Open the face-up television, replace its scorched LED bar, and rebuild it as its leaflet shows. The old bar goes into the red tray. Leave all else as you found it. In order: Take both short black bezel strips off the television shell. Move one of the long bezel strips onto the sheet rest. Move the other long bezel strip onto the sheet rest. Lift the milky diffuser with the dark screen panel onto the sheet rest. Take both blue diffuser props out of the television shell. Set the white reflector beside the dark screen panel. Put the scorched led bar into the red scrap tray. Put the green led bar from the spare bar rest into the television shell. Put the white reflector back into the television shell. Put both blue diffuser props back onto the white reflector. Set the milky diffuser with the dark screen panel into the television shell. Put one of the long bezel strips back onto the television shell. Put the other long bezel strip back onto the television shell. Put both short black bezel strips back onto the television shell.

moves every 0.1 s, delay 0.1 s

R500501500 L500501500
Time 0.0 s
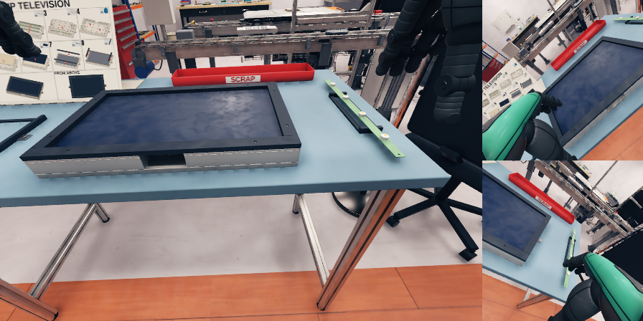C541 R543522304500600500513500599096t515488623i521606624m504606625r487607622l472604602e605525258 L428514311500600500488500401096t515512623i521394624m504394625r487393622l472396602e380532259 E507520

R500498499 L500498499
R500492498e498491498 L500492498e503493502
R500485497501500500500e498484495 L500485497501500500500e503486500
R499477497e497478494 L500478496e503479497
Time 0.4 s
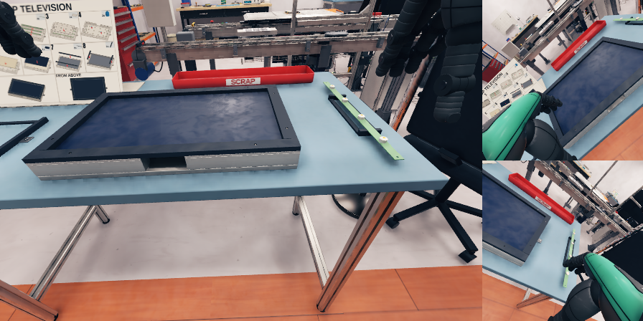C540 R543522305500600500513500599096t515488623i521606624m504606625r487607622l472604602e605527259 L428514312500600500488500401096t515512623i521394624m504394625r487393622l472396602e381534260 E507520

R500476497e494479496 L499476496e504476498
R500470499501500500500e492475497 L500471499e504470498
R500478500e495480496 L500478500500500500500e504476498
R500483500e496482496 L500482500e504481499
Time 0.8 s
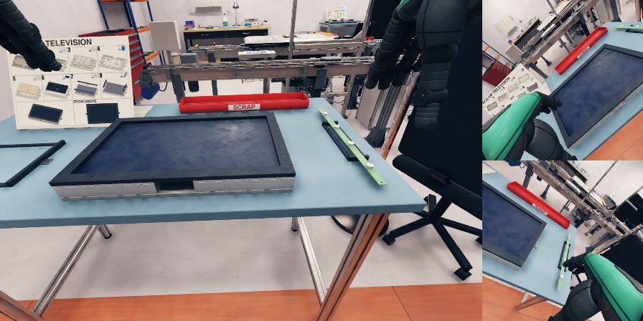C536 R544523310500600501513499599096t515488623i521606624m504606625r487607622l472604602e604529263 L429515318500600501488501401096t515512623i521394624m504394625r487393622l472396602e383536266 E507520

R500483500e496482495 L500483500e504482499
R500481500e496481495 L500482500e504480499
R500482500e496480495 L500482500e504480498
R500482500e496480495 L500482500e504480498
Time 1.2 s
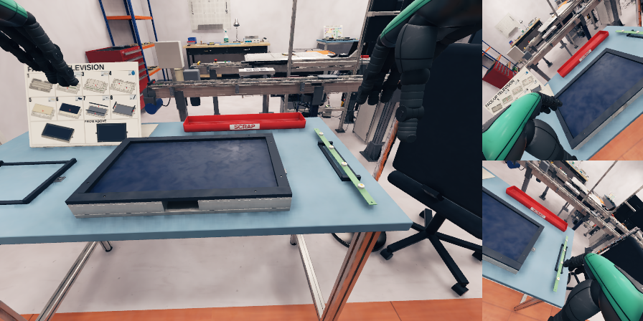C533 R545527316500600501513499599096t515488623i521606624m504606625r487607622l472604602e603533266 L430519324500600501488501401096t515512623i521394624m504394625r487393622l472396602e385539271 E507520

R500482500e496480495 L500481500e503478498
R500482501e496481496 L500482500e503479497
R500483501e495482497 L500483501e504480498
R500481501500500500500e495481496 L501482501e504479498
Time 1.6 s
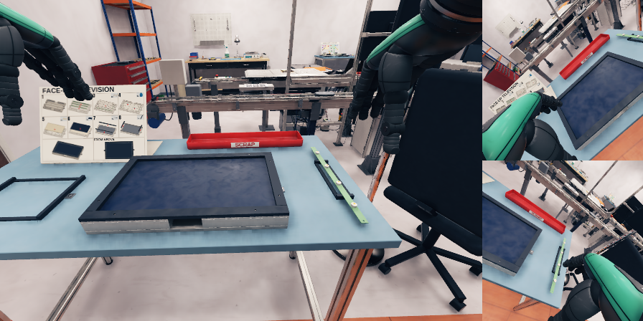C531 R545529321500600501513499599096t515488623i521606624m504606625r487607622l472604602e602537269 L430521329500600501488501401096t515512623i521394624m504394625r487393622l472396602e386542274 E507520

R500480500e494480497 L501480501e505477499
R500481500499500500500e493482498 L500481501500500500500e505478499
R500486501e495484497 L500485501499500500500e503481498
R500492502e497488496 L500491502e502486498
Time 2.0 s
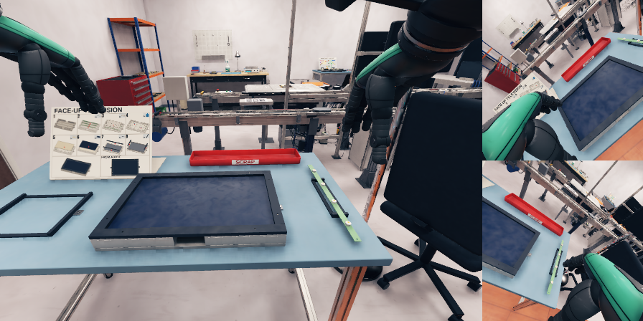C528 R546532326500600500513500599096t515488623i521606624m504606625r487607622l472604602e601541273 L431524335500600501487501401096t515512623i521394624m504394625r487393622l472396602e389545279 E507520

L500498502e503495501
R500501501
hold
hold
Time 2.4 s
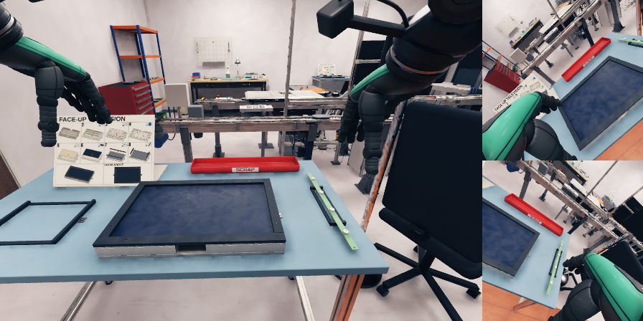C527 R546535329500600500513500599096t515488623i521606624m504606625r487607622l472604602e600543274 L431527337500600500488500401096t515512623i521394624m504394625r487393622l472396602e390547280 E507520

L500500499
hold
B502504501
B506511502
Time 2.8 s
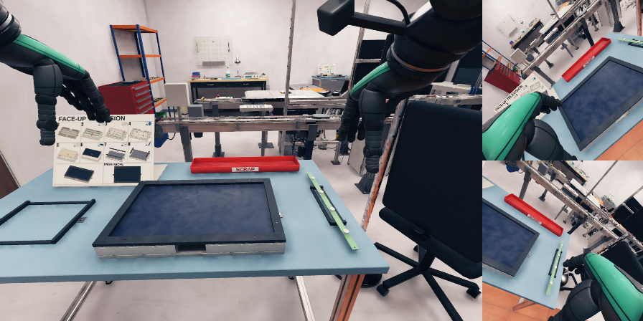C527 R546535329500600500513500599096t515488623i521606624m504606625r487607622l472604602e600543274 L431527337500600500487500401096t515512623i521394624m504394625r487393622l472396602e390547280 E507520

B511519503
L496503503 B516527505
B520535507
B524541508
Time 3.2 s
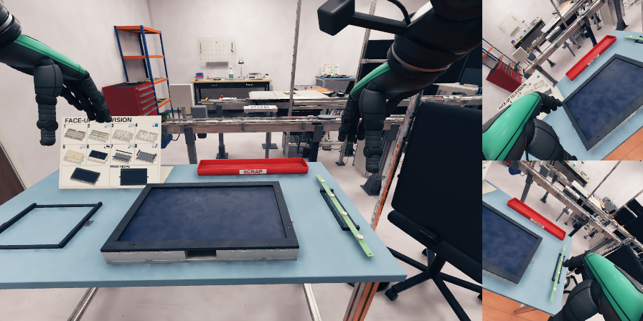C527 R546535329500600500513500599096t515488623i521606624m504606625r487607622l472604602e602543272 L431527337500600501488501401096t515512623i521394624m504394625r487393622l472396602e391547279 E507520

B527547508
B530552509
B532557510
B534560511
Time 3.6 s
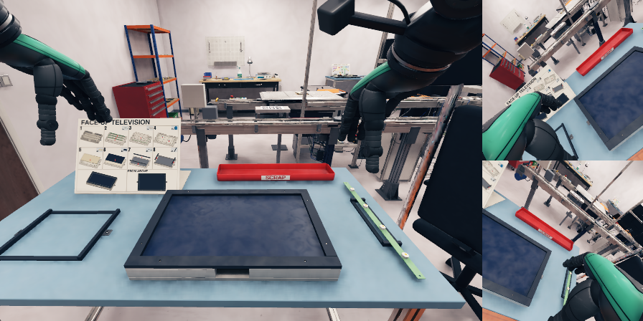C527 R546535329500600500513500599096t515488623i521606624m504606625r487607622l472604602e600543274 L431527337500600501487501401096t515512623i521394624m504394625r487393622l472396602e389547280 E507520

B536563512
B536563512
B536563512
B535562511
